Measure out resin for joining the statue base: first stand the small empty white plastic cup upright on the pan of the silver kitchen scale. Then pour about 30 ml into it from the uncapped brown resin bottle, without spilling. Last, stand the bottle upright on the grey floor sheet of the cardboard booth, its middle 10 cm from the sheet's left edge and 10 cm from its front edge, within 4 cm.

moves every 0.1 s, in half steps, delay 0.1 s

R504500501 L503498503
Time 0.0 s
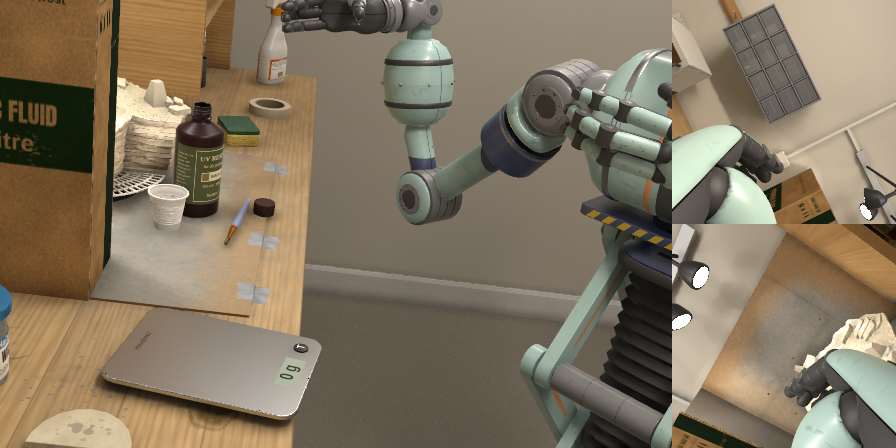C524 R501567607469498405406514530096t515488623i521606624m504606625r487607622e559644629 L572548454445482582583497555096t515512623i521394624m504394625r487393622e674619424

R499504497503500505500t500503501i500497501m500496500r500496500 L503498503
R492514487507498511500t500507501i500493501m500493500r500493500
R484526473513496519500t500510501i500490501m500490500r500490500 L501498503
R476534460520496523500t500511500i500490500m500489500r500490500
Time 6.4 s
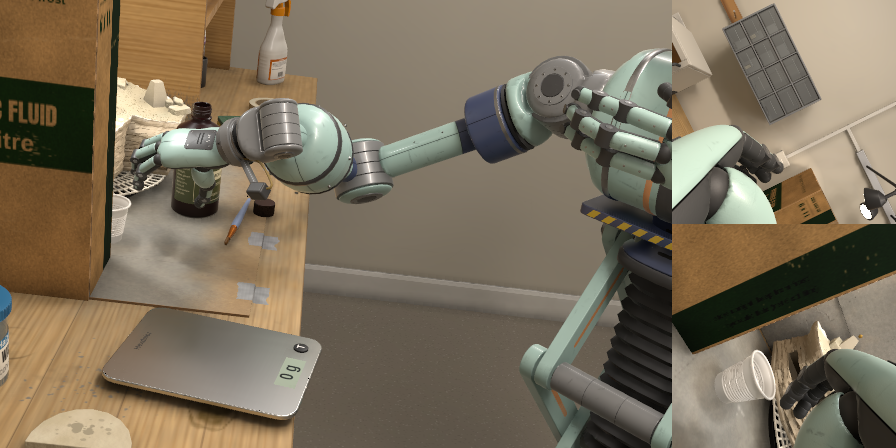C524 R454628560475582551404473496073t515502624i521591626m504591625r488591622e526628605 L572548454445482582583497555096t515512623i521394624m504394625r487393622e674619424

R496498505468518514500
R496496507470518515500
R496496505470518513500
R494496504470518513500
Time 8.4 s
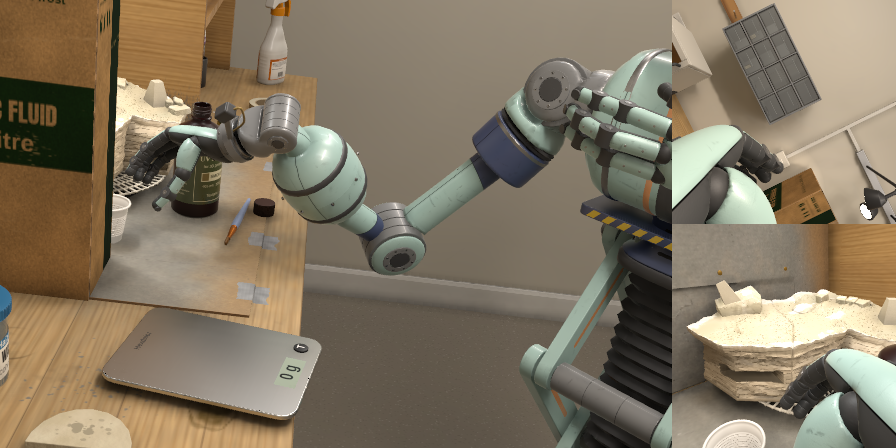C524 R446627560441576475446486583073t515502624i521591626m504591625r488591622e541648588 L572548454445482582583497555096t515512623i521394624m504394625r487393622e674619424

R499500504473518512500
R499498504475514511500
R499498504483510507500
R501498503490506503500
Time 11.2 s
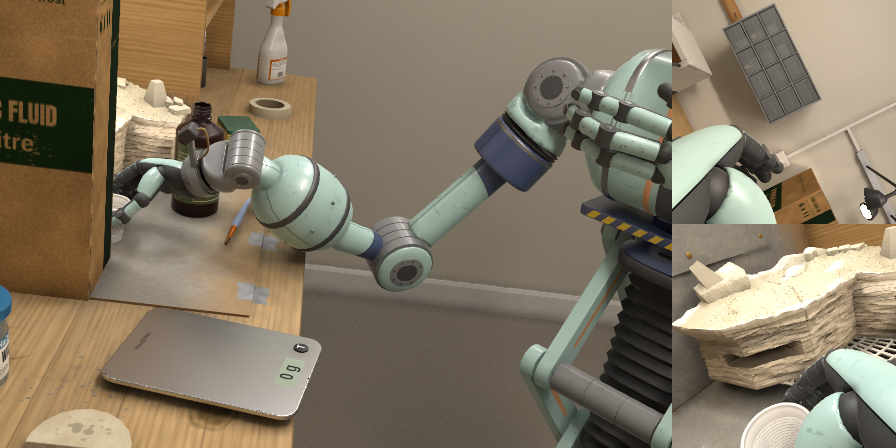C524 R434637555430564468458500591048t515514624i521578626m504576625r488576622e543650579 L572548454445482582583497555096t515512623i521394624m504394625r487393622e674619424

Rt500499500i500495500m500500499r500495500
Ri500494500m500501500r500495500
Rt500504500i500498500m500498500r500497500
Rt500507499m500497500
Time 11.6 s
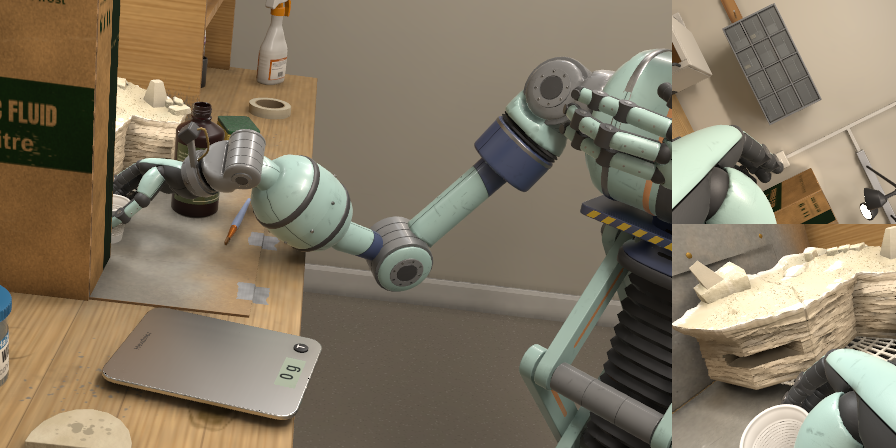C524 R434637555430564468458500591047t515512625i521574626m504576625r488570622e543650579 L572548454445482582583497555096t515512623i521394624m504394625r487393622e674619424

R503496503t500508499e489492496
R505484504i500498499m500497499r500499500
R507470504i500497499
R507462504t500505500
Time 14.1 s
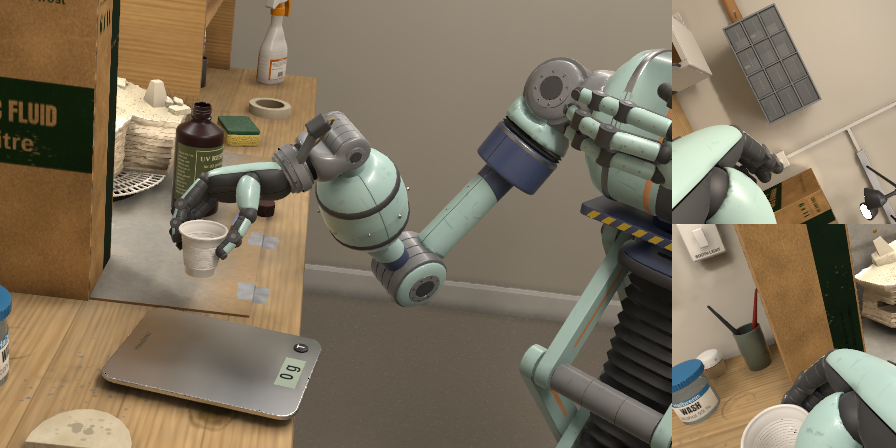C524 R473622503473565429406500535044t515515624i521574625m504574625r488569622e548653572 L572548454445482582583497555096t515512623i521394624m504394625r487393622e674619424

R522518410497466501500
R517524424499470502500
R512530453500482500500
R507536479498492499500e504502499
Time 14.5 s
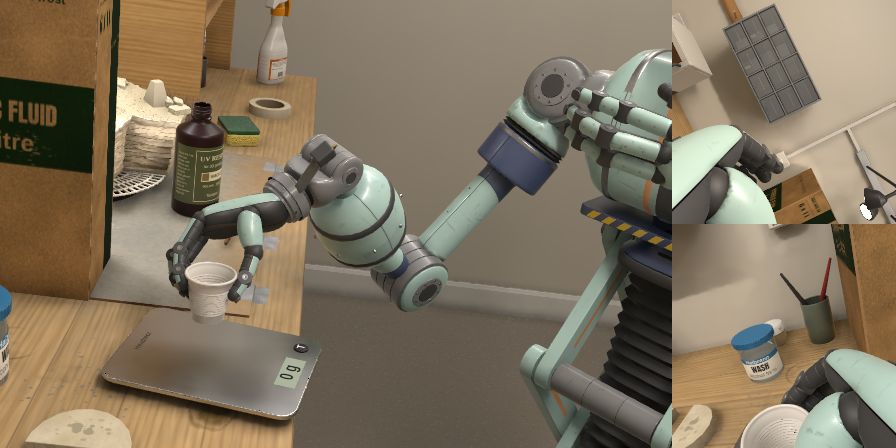C524 R478626483491564424401500511044t515515624i521574625m504574625r488569622e547652566 L572548454445482582583497555096t515512623i521394624m504394625r487393622e674619424

R503530497
R501520503
R501508503500500500500
hold
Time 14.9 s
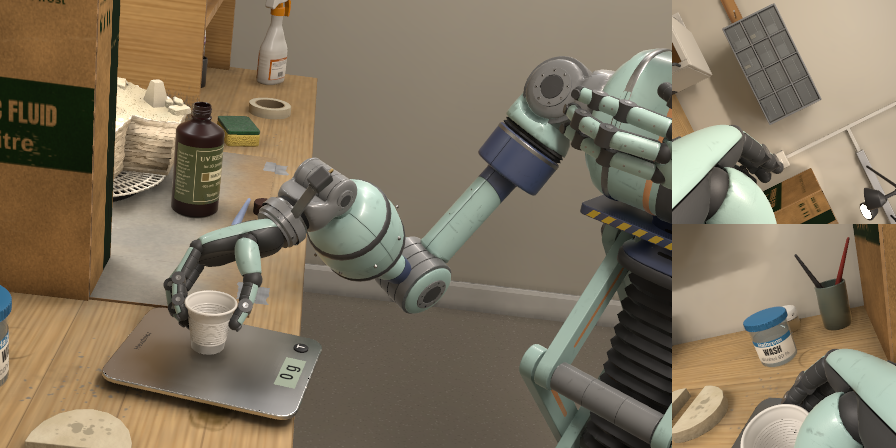C524 R479633480494564423400500508044t515515624i521574625m504574625r488569622e549653568 L572548454445482582583497555096t515512623i521394624m504394625r487393622e674619424

hold
hold
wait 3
R501496503
hold
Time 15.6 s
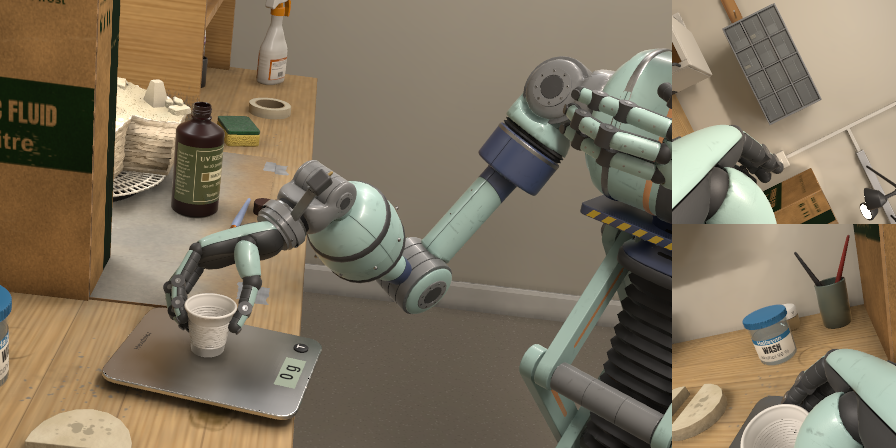C524 R479633480494564424400500507044t515515624i521574625m504574625r488569622e549653568 L572548454445482582583497555096t515512623i521394624m504394625r487393622e674619424

hold
hold
R502500501
R502502501
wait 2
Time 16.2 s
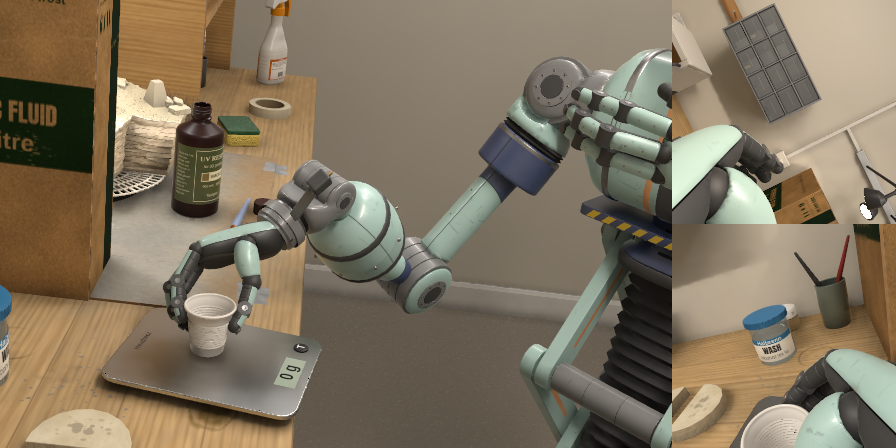C524 R479633480494564424400500507044t515515624i521574625m504574625r488569622e549653568 L572548454445482582583497555096t515512623i521394624m504394625r487393622e674619424

hold
R503500503
R501502503
R501502503
hold
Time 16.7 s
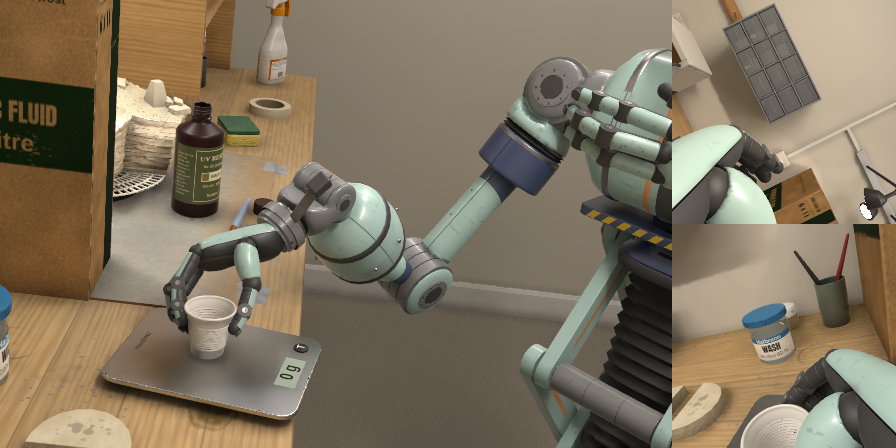C524 R479634480494564424400500507044t515515624i521574625m504574625r488569622e550653568 L572548454445482582583497555096t515512623i521394624m504394625r487393622e674619424

hold
Rt500504500i500498500m500498500
Rt500501500i500499500m500499500
Rt500499500i500501500m500501500r500501500
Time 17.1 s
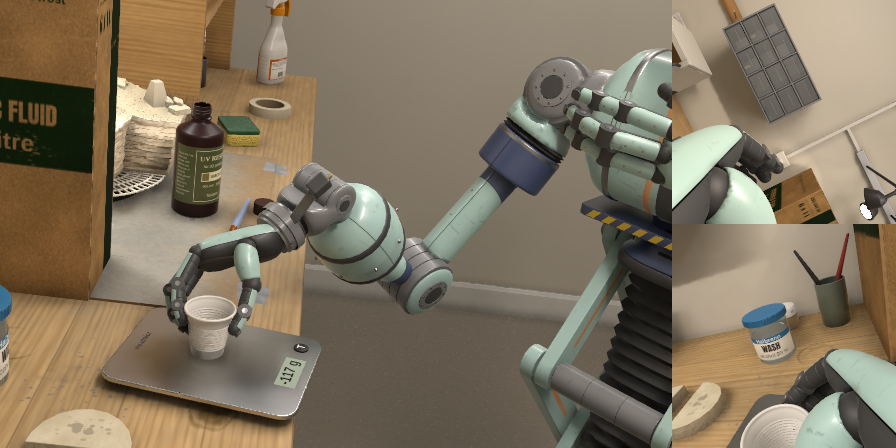C524 R479634480494564424400500507044t515515625i521575625m504574625r488569622e550653568 L572548454445482582583497555096t515512623i521394624m504394625r487393622e674619424

hold
Rt500499500i500501500m500501500r500502500
Rt500499500i500501500m500501500r500502500
Rt500497500i500503500m500503500r500503500
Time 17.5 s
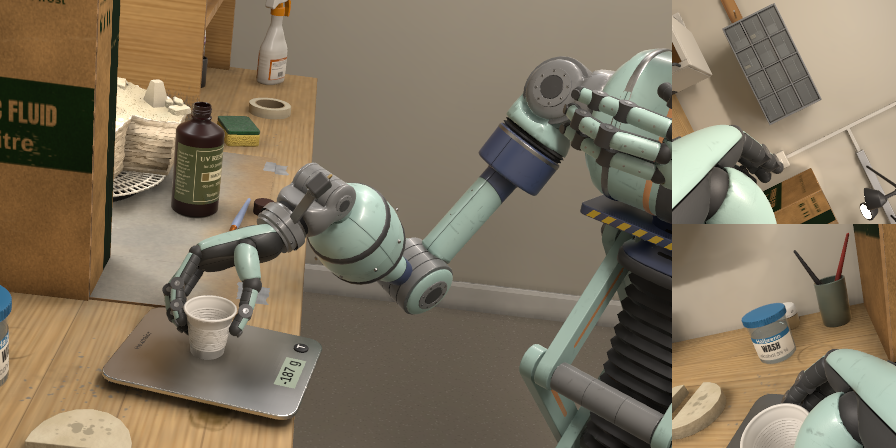C524 R479634480494564424400500507047t515514625i521576625m504575625r488570622e550653568 L572548454445482582583497555096t515512623i521394624m504394625r487393622e674619424

Rt500494500i500507500m500508500r500508500
Rt500492500i500510500m500511500r500514500
Rt500490500i500512500m500512500r500516500
Rt500492500i500510500m500510500r500515500
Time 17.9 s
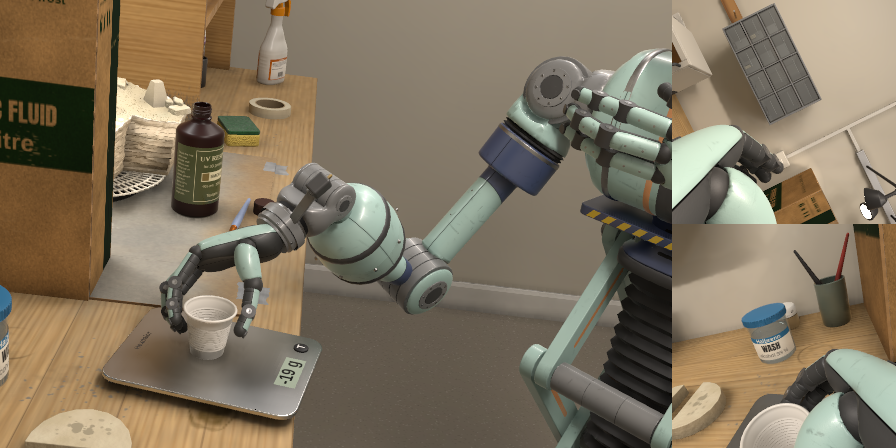C524 R479634480494564424400500507063t515507625i521584625m504585625r488582622e550653568 L572548454445482582583497555096t515512623i521394624m504394625r487393622e674619424

hold
hold
hold
R503496505t500498500i500503500m500503500r500502500
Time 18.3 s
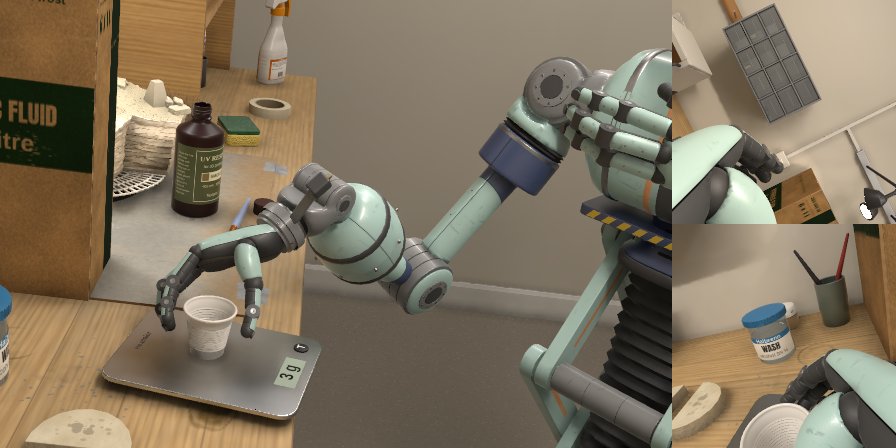C524 R479634480494564424400500507077t515500625i521592625m504592625r488593622e550653568 L572548454445482582583497555096t515512623i521394624m504394625r487393622e674619424

R502484518t500495500i500506500m500506500r500506500
R503472535t500493500i500507500m500507500r500507500
R503458554t500495500i500505500
R500448568
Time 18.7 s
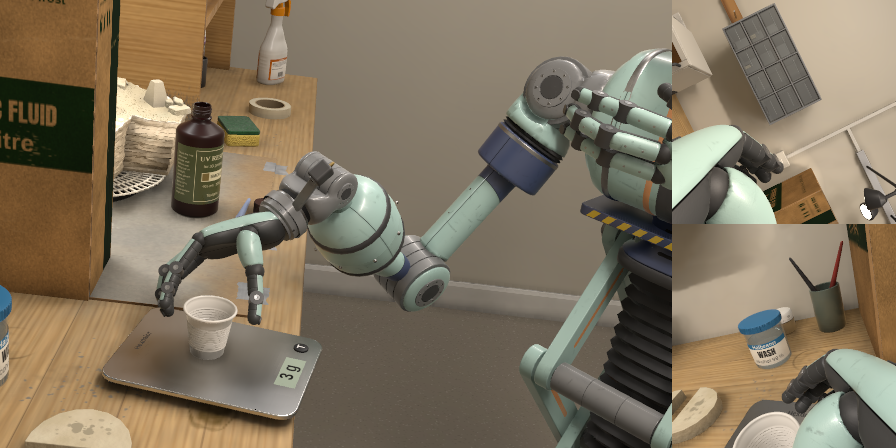C524 R479630485494564424400500507090t515494625i521599625m504599626r488599622e549653570 L572548454445482582583497555096t515512623i521394624m504394625r487393622e674619424

R496442581
R493442590500502500500
R491444594500504500500
R493444597498506499500
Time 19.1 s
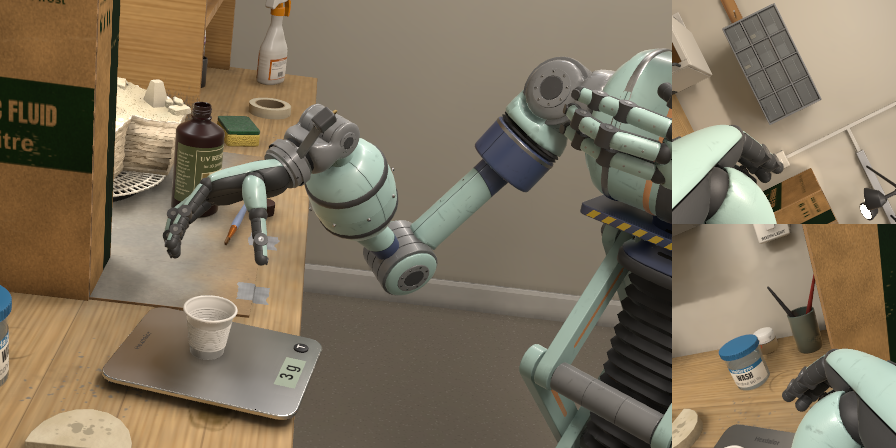C524 R478619502493564424400500509092t515493625i521600625m504600625r488600622e544651578 L572548454445482582583497555096t515512623i521394624m504394625r487393622e674619424

R495444595498506499500
R497444596497508501500
R499446597497510501500
R501448597498510499500
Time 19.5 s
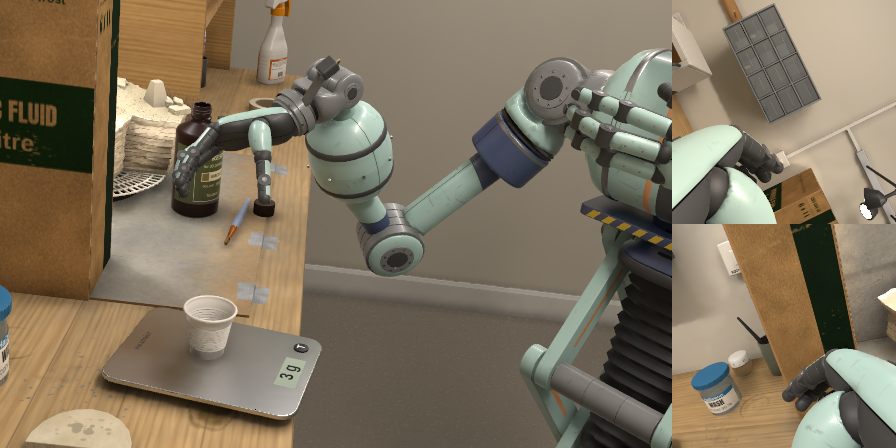C524 R477607522489563423401500514092t515493625i521600625m504600625r488600622e540648586 L572548454445482582583497555096t515512623i521394624m504394625r487393622e674619424

R501450597498512499500
R502450600497514501500
R503454602497514501500
R505458603497516501500e488476555
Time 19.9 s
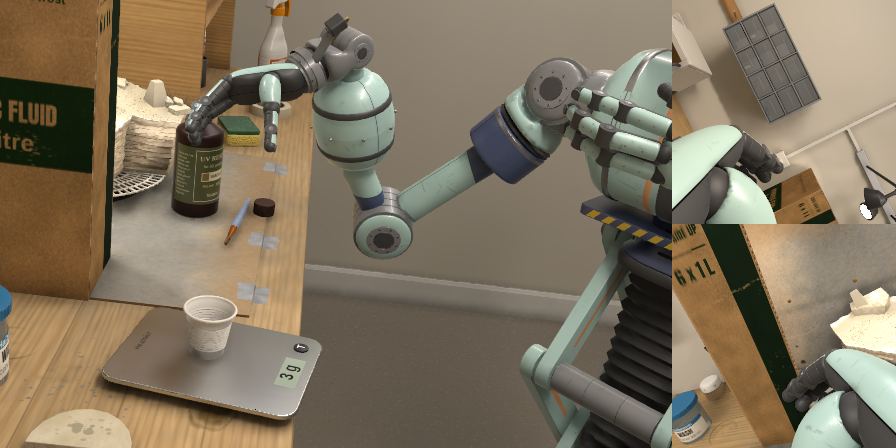C524 R476597542481561423403499523092t515493625i521600625m504600625r488600622e537644593 L572548454445482582583497555096t515512623i521394624m504394625r487393622e674619424

R506464606497518501500e500472589
R508470608497518501500e513470606
R508476608496518501500e520478585
R506486608496520501500e522494548
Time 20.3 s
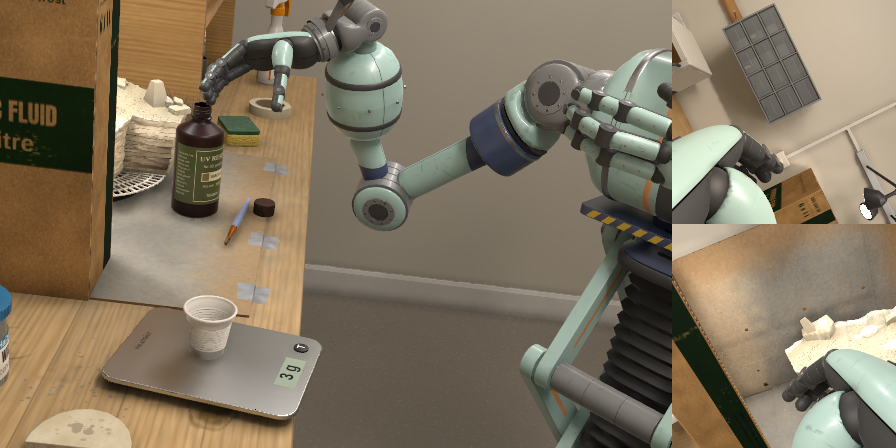C524 R477590564471560425406499535092t515493625i521600625m504600625r488600622e538639610 L572548454445482582583497555096t515512623i521394624m504394625r487393622e674619424

R502500606497520501500
R500516606497520501500
R497534602497518501500
R493550597497516501500
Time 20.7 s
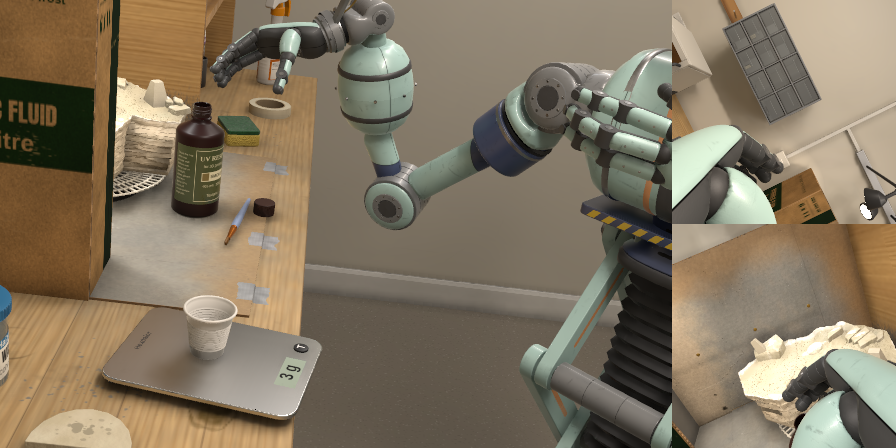C524 R477591586460557428412499548092t515493625i521600625m504600625r488600622e544641617 L572548454445482582583497555096t515512623i521394624m504394625r487393622e674619424

R488566585498514499500
R485578571498510499500
R480582552500506500500
R479578537500504500500
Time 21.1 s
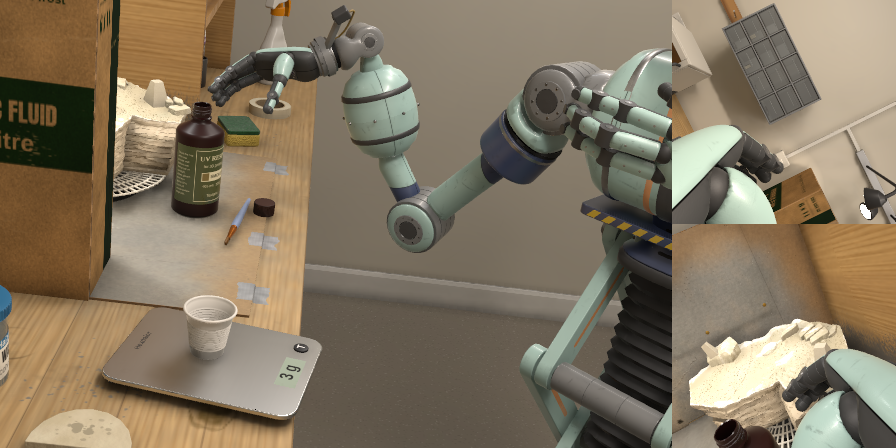C524 R473605603454556431417500555092t515493625i521600625m504600625r488600622e555650616 L572548454445482582583497555096t515512623i521394624m504394625r487393622e674619424

R480558510
R483536488
R490516486
hold
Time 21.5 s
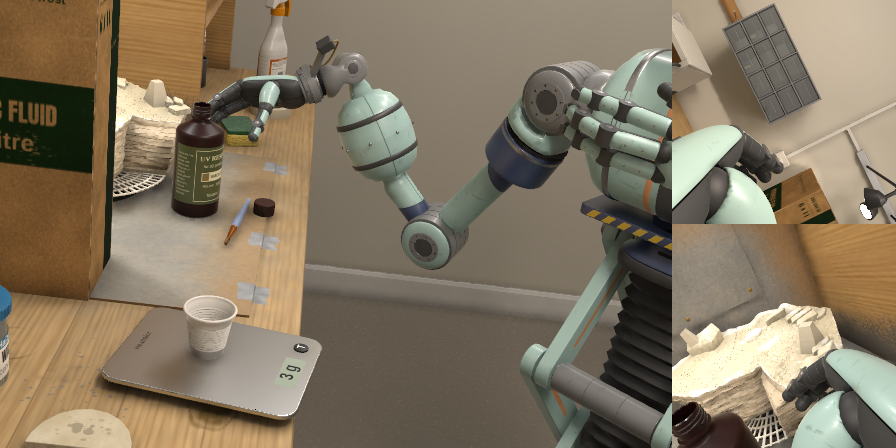C524 R469616604454556431417500556092t515493625i521600625m504600625r488600622e562655612 L572548454445482582583497555096t515512623i521394624m504394625r487393622e674619424

hold
R501498503
R500500500
R494508485
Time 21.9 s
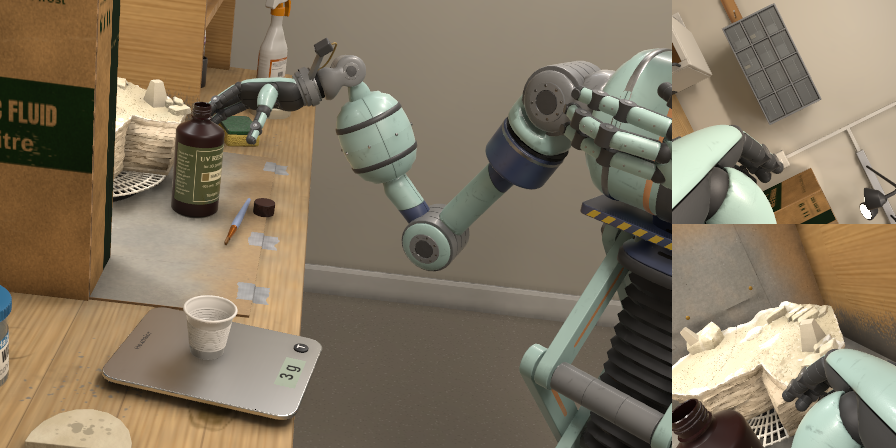C524 R469616604453556431417500556092t515493625i521600625m504600625r488600622e562655611 L572548454445482582583497555096t515512623i521394624m504394625r487393622e674619424

R487516470
R478526459
R474532453
R476532454
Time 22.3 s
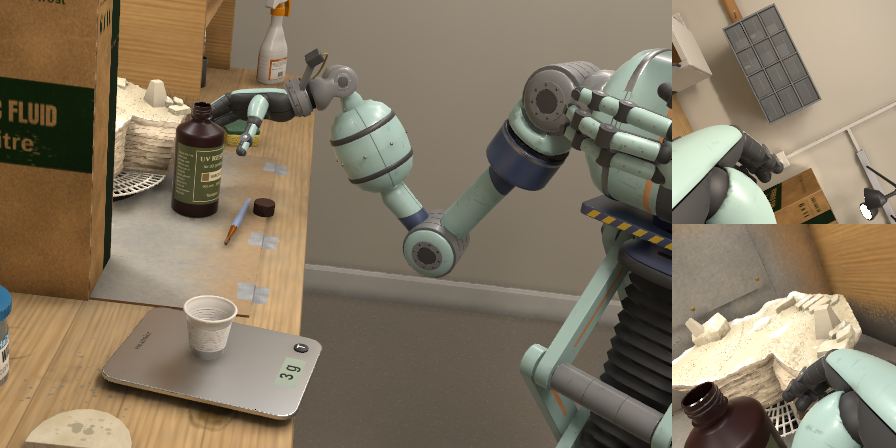C524 R465621597454556431417500556092t515493625i521600625m504600625r488600622e562657608 L572548454445482582583497555096t515512623i521394624m504394625r487393622e674619424

R478530459
R481526468
R484518478
R493510489
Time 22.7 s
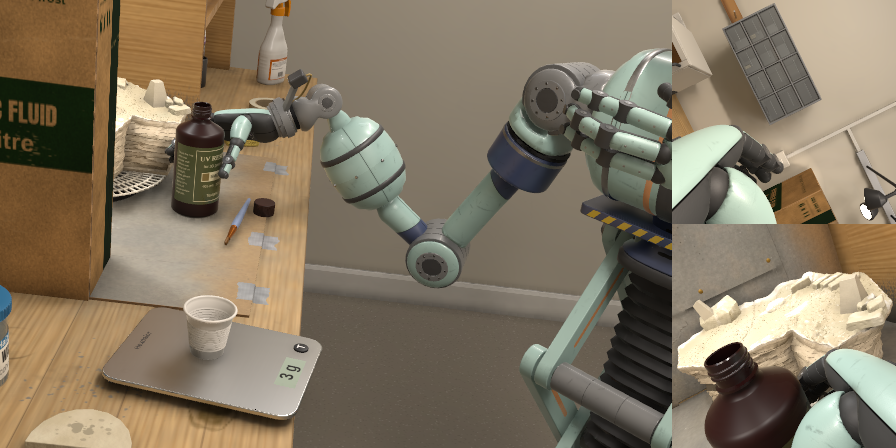C524 R460627588454556431417500556092t515493625i521600625m504600625r488600622e563659602 L572548454445482582583497555096t515512623i521394624m504394625r487393622e674619424

hold
hold
R501498503i500499500m500499500r500499500
R501498503t500504500i500495500m500495500r500496500
hold
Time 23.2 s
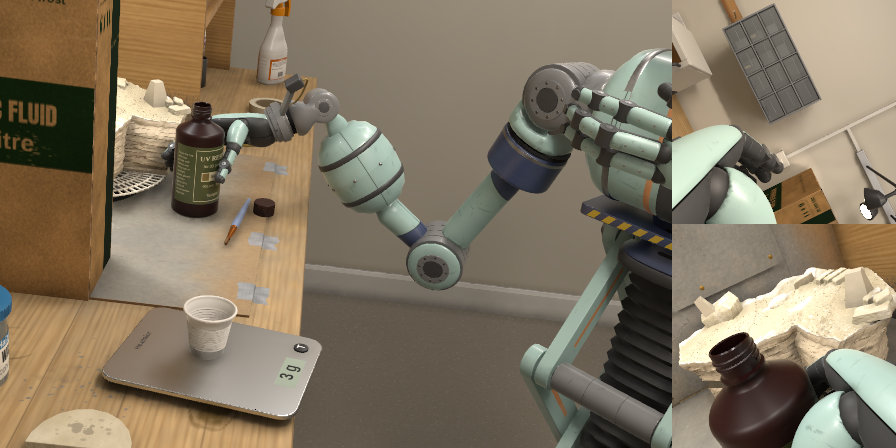C524 R459628587453556431417500556092t515493625i521600626m504600625r488600622e563659601 L572548454445482582583497555096t515512623i521394624m504394625r487393622e674619424

Ri500496500m500495500r500496500
Rt500503500i500496500m500495500r500496500
Rt500504500i500496500m500495500r500496500
Ri500496500m500495500r500496500
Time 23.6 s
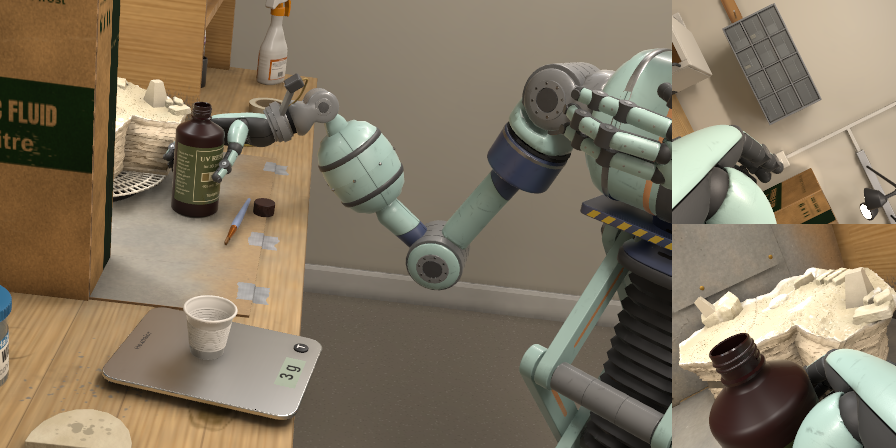C524 R459628587453556431417500556081t515498625i521594626m504594625r488595622e563659601 L572548454445482582583497555096t515512623i521394624m504394625r487393622e674619424

Rt500503500i500496500m500495500r500496500
Rt500503500i500496500m500495500r500496500
Ri500496500m500495500r500496500
Rt500503500i500496500m500500499r500496500
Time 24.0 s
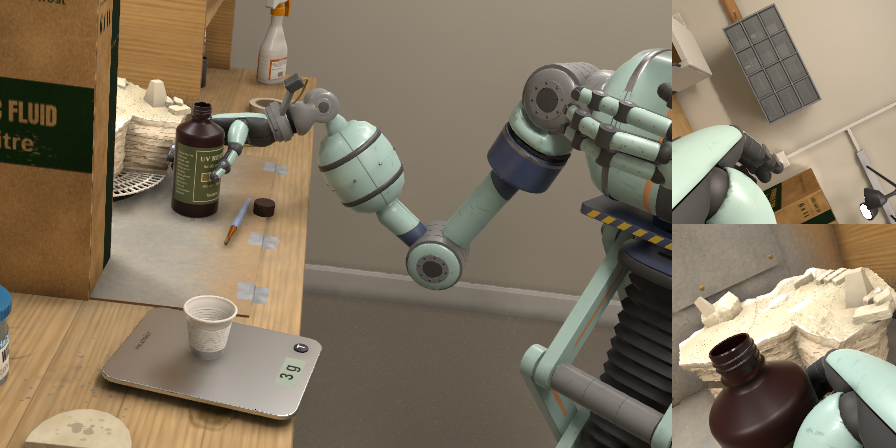C524 R459628587453556431417500556070t515503625i521588626m504587626r488590622e563659601 L572548454445482582583497555096t515512623i521394624m504394625r487393622e674619424

Rt500503500i500496500m500501500r500496500
Rt500498500i500496500m500501500r500495500
Ri500500499r500500499
Rt500512500i500494500m500496500r500499500
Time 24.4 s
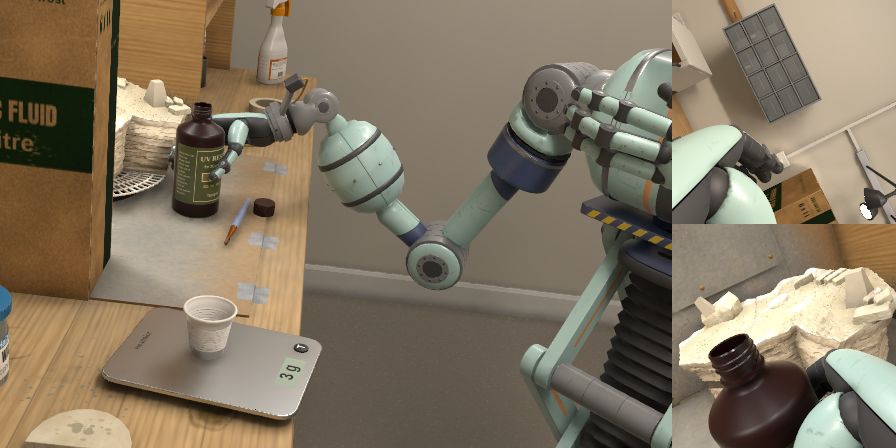C524 R459628587453556431417500556069t515502625i521584626m504588625r488586622e563659601 L572548454445482582583497555096t515512623i521394624m504394625r487393622e674619424

Rt501527498i500487499m500492499r500497500
R501496503t502537495i499481498m500489498r500495500
R503482505t502533495i499480497r500494500
R504466506t502534494i499477496m500486498r500493500
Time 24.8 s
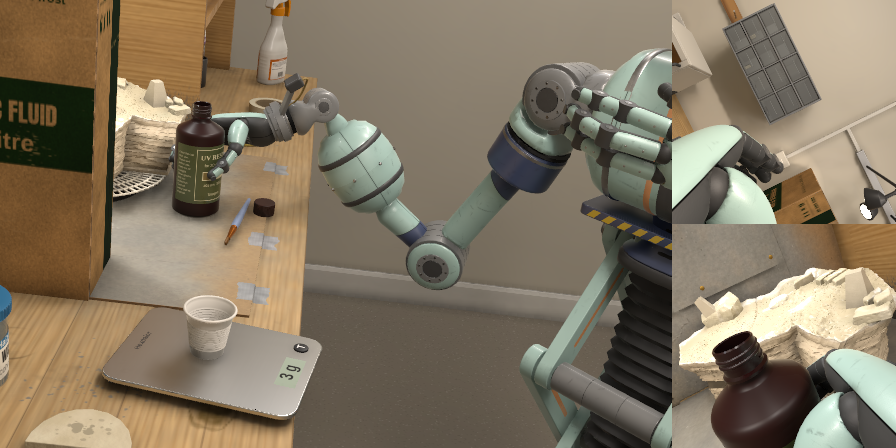C524 R459628587454556432417500556062t515508625i521584625m504586625r487586622e563659601 L572548454445482582583497555096t515512623i521394624m504394625r487393622e674619424

R506454508
R506452508
R504466506i500478497m501488498r501494499
hold
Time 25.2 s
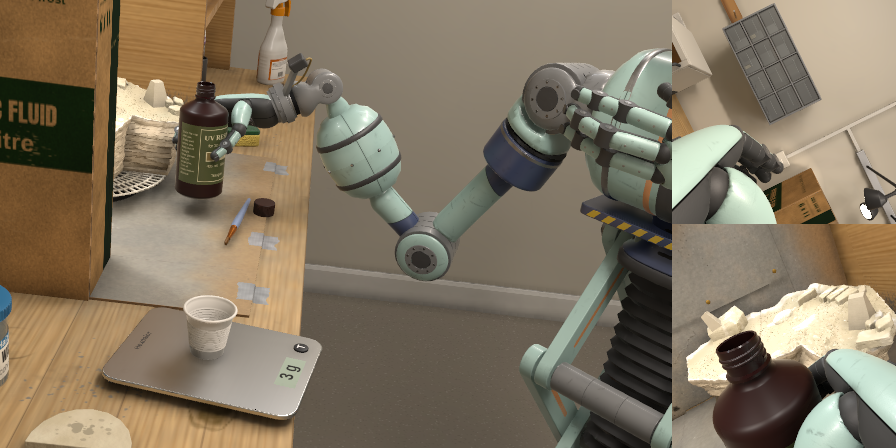C524 R460619588453556431417500556062t516507624i521583625m503585625r487585622e558656603 L572548454445482582583497555096t515512623i521394624m504394625r487393622e674619424

hold
hold
hold
R503498503
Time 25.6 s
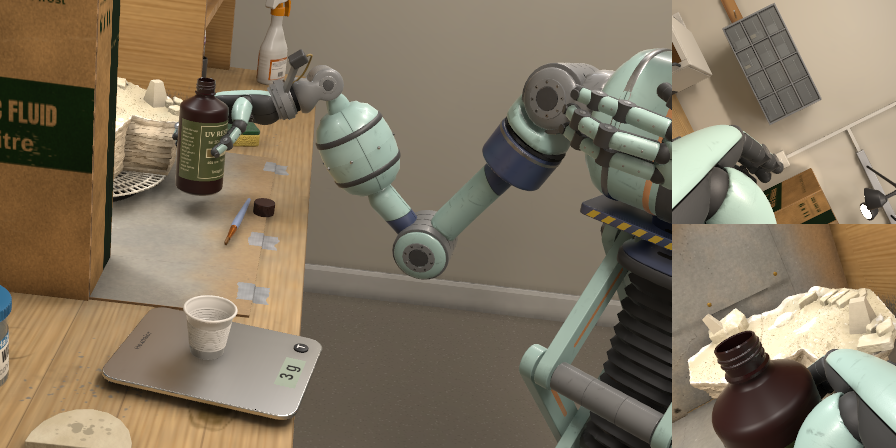C524 R460619588453556431417500556062t516507624i521583625m504585625r487585621e557656603 L572548454445482582583497555096t515512623i521394624m504394625r487393622e674619424

hold
R503500503
hold
Rt500534495
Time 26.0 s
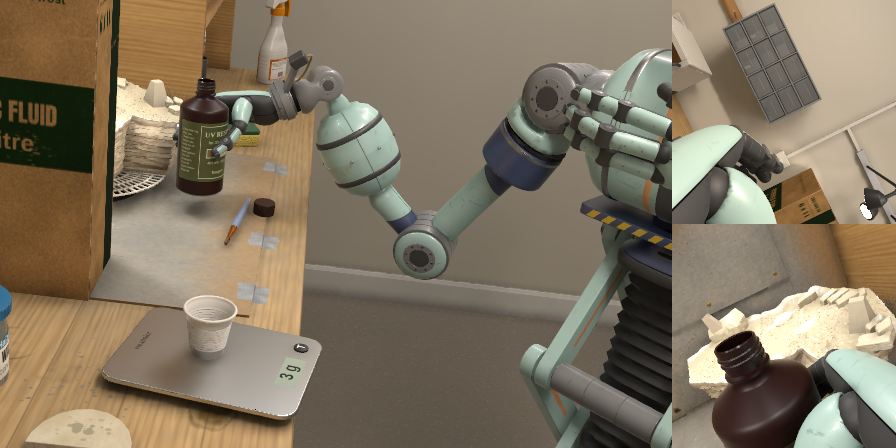C524 R460619588453556431417500556062t516507624i521583625m504585625r487585621e557656603 L572548454445482582583497555096t515512623i521394624m504394625r487393622e674619424

hold
hold
R505496480503498503500
R507494456509496505500
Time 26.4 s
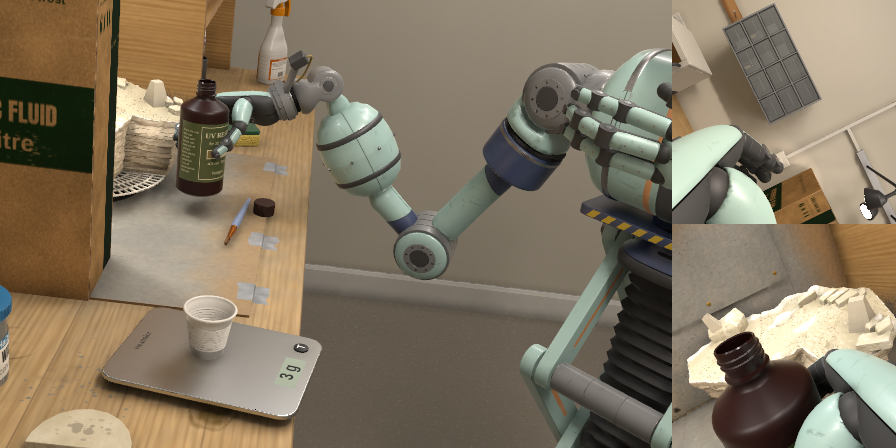C524 R460619588453556432417500556062t515507624i521583625m504585625r487585621e558656603 L572548454445482582583497555096t515512623i521394624m504394625r487393622e674619424

R507492429513494506500
R509490412516492508500e489500477
R509490399520492511500e487500475
R510490396521490511500
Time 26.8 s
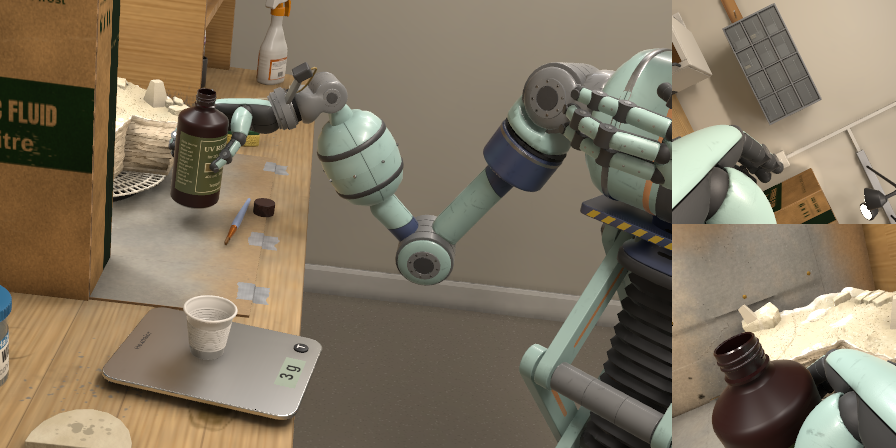C524 R461619572454561436415490552062t514507624i521583625m504585625r487585621e558657600 L572548454445482582583497555096t515512623i521394624m504394625r487393622e674619424

R511490394521490511500
R510490396521490511500t502535495
R511492394521488511500
R511492394521488511500
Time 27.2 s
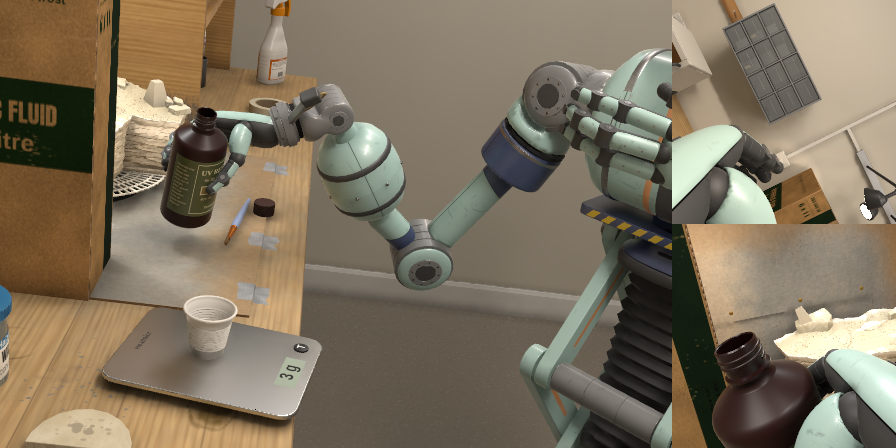C524 R462618550452567443413475543062t514507624i521583625m504585625r487585621e555657594 L572548454445482582583497555096t515512623i521394624m504394625r487393622e674619424

R511492394523488512500
R511492394521490511500
R511494394521490511500e469484443
R511494394520490511500e469482441
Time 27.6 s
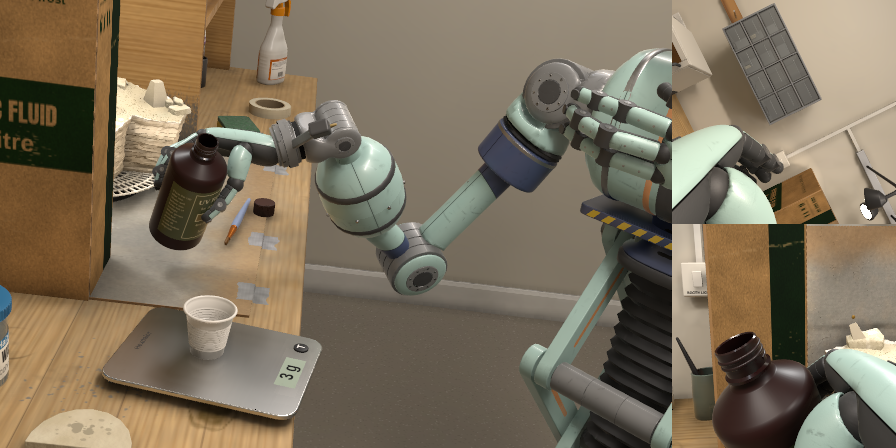C524 R464617527451571450413462531062t515507624i521583625m504585625r487585621e550655585 L572548454445482582583497555096t515512623i521394624m504394625r487393622e674619424

R510496396518492510500e474480434
R511498398518492510500
R512500415521494513500
R510504440526496517500
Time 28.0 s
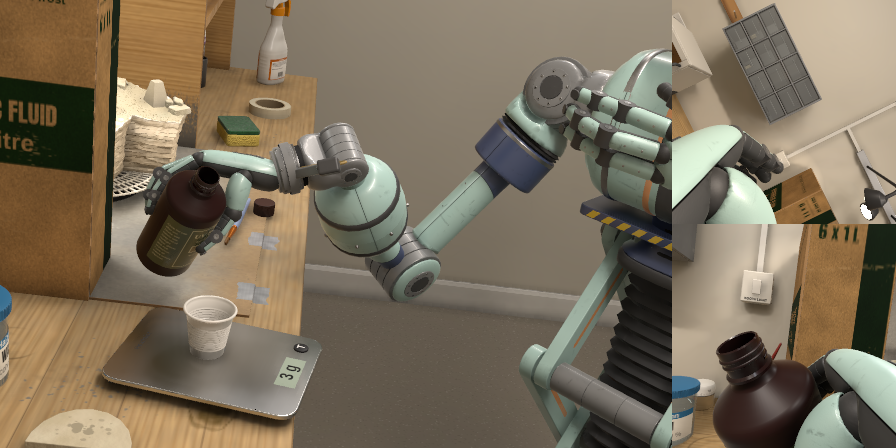C524 R465618505448574458415451520062t515507624i521583625m504585625r487585621e545652574 L572548454445482582583497555096t515512623i521394624m504394625r487393622e674619424

R508508469529498520500
R505512491529498520500
R504514499527498520500
R504514501525500519500
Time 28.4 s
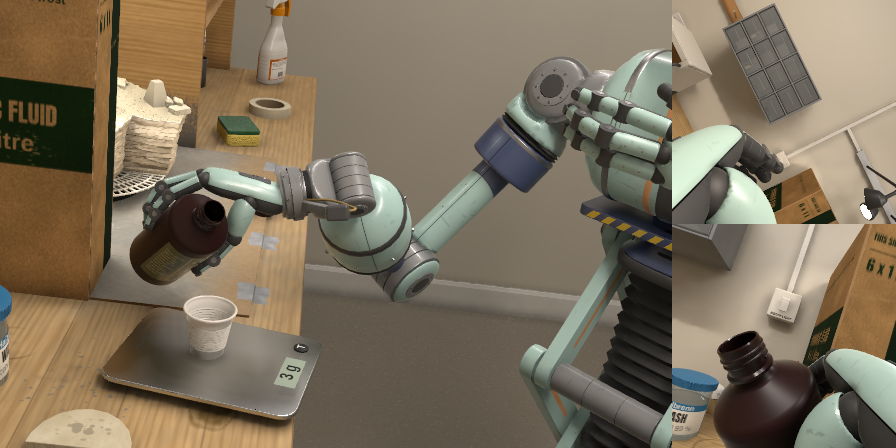C524 R466620499438573473423437507062t515507624i521583625m504585625r487585621e544651572 L572548454445482582583497555096t515512623i521394624m504394625r487393622e674619424

R504512499520500515500e492494506
R504508499515500511500
R503502503
hold
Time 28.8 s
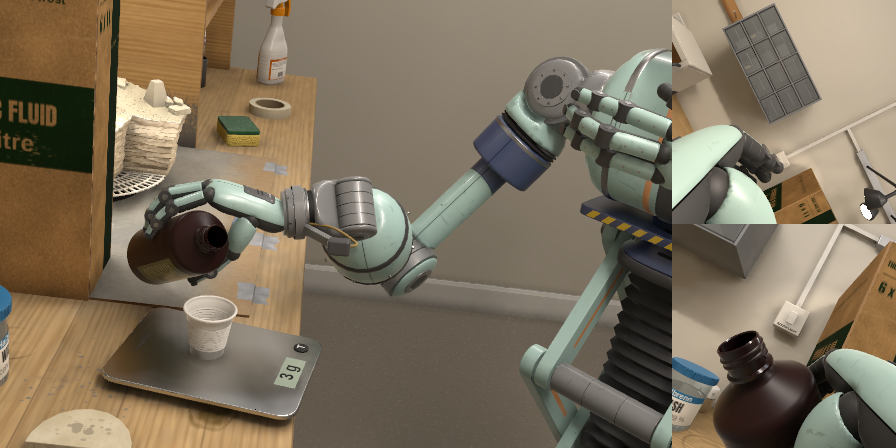C524 R466623499430569483430429498062t516507624i521582625m504585625r487585621e544650575 L572548454445482582583497555096t515512623i521394624m504394625r487393622e674619424

R503496503
hold
hold
hold
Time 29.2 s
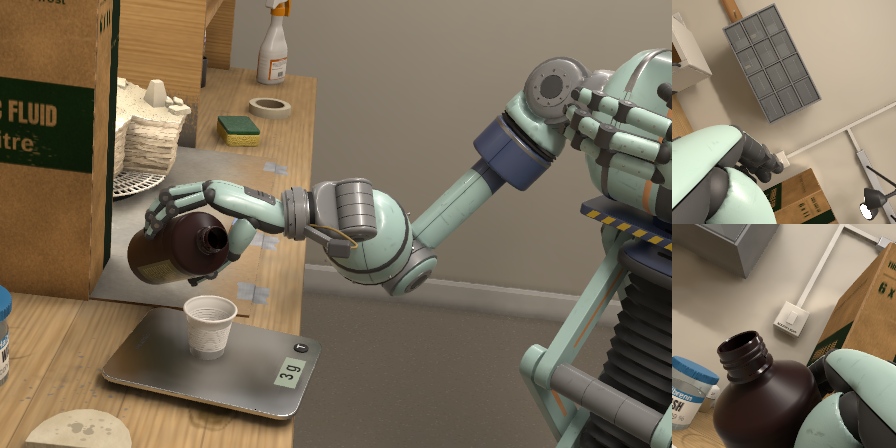C524 R466623499430569482430429498062t516507624i521582625m504585625r487585621e544651576 L572548454445482582583497555096t515512623i521394624m504394625r487393622e674619424

hold
R501494503502500501500
hold
hold
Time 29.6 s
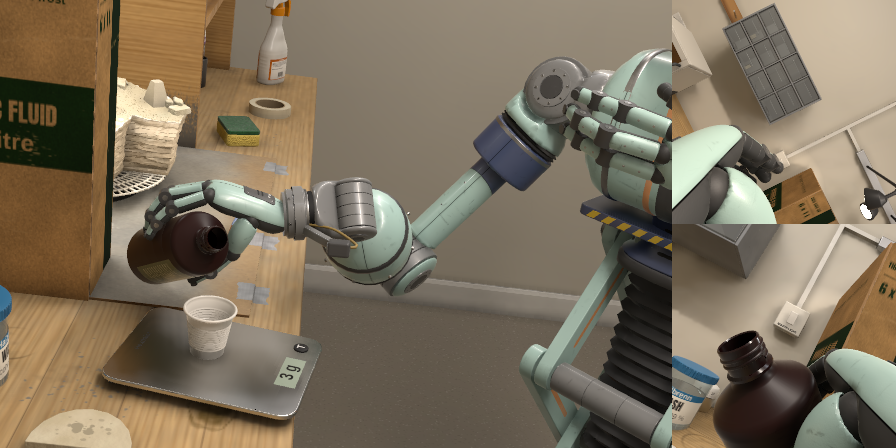C524 R466623499430569483430429498062t516507624i521582625m504585625r487585621e544651575 L572548454445482582583497555096t515512623i521394624m504394625r487393622e674619424

R504498501
hold
R499498502505502504500
R492500504516504510500
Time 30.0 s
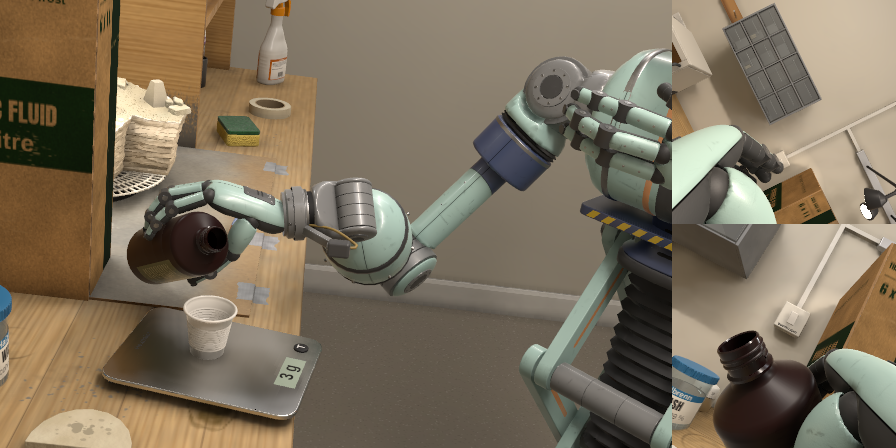C524 R466623499430569483430429498062t516507624i521582625m504585625r487585621e544650575 L572548454445482582583497555096t515512623i521394624m504394625r487393622e674619424

R490502503526504517500
R494502504529502520500
R500502506529502520500
R502504507527500520500
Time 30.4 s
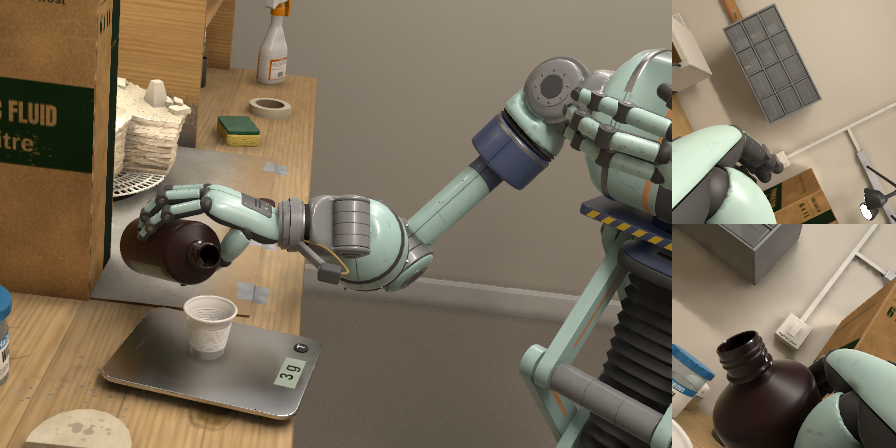C524 R463624500422562497439422486062t516507624i521582625m504585625r487585621e542649577 L572548454445482582583497555096t515512623i521394624m504394625r487393622e674619424

R503506503523500518500
R501506503518500515500
R502502501515500511500t502537493m500487498e489492496
R504498501512500508500
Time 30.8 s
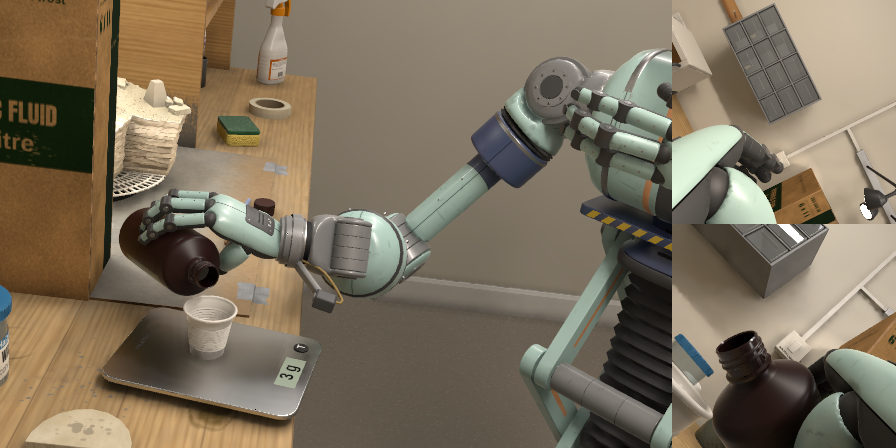C524 R463625501415552506448419474062t516507624i521582625m504585625r487585621e542649580 L572548454445482582583497555096t515512623i521394624m504394625r487393622e674619424

R504494501507500504500
hold
hold
Rt500537493i499477496
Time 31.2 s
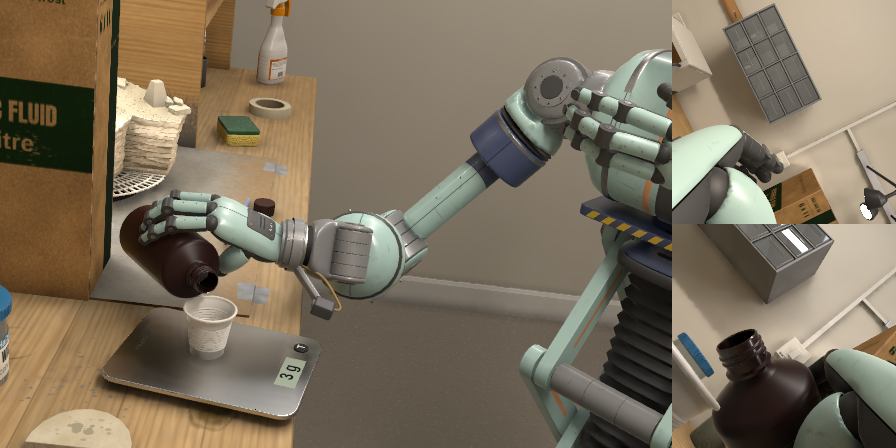C524 R463625501414550508450419470061t517507624i521583625m504585626r487584621e540648581 L572548454445482582583497555096t515512623i521394624m504394625r487393622e674619424

hold
hold
R503496503501500503500
R503494503503500503500
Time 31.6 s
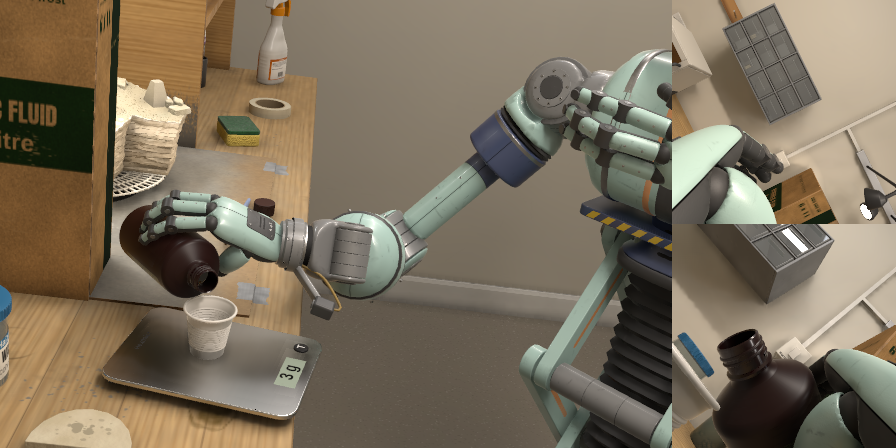C524 R463625501414550508450419470061t517507624i521583625m504584626r487584621e540648581 L572548454445482582583497555096t515512623i521394624m504394625r487393622e674619424

hold
hold
hold
hold
